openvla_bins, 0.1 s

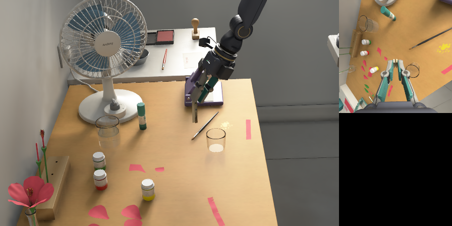R 80 -46 1559, -46 77 44, 77 9 64, 10. Camera 948, -6 -85 -52

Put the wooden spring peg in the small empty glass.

134 131 124 148 112 115 16
